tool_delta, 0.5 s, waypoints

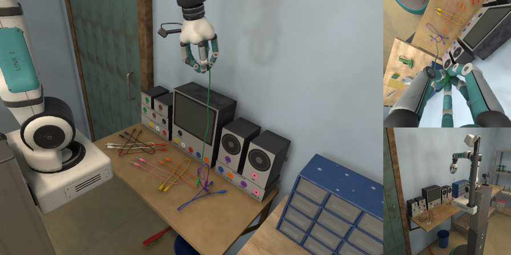R 49 262 740, 23 97 12, 85 -26 46, 9, tips 0 -11 146, 17 -6 144, 7 10 146, -7 12 145, -13 -4 145. Base. Camera 853, 4 55 83, 100 -7 0

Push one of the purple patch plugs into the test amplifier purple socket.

R500500500500500500502t501520487i480510485m485476479r508474482l523515481 B500500500
